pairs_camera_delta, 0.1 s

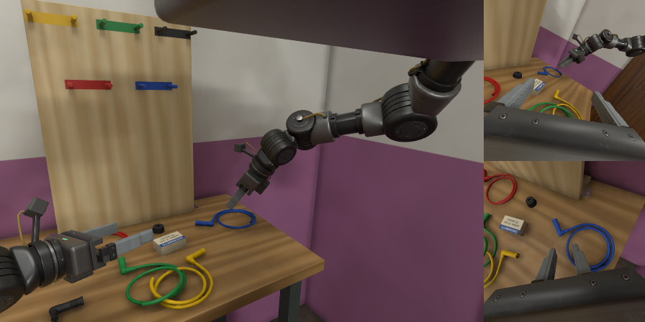R -24 117 817, -57 73 38, 30 -24 92, 30. L -218 137 546, 60 -13 79, 79 -3 -61, 110. Camera 414, 3 -96 -26

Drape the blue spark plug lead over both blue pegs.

R: position x=-4 y=+20 z=+6 rotation rx=+0.0 ry=-0.5 rz=-0.1 | L: position x=+0 y=+0 z=+0
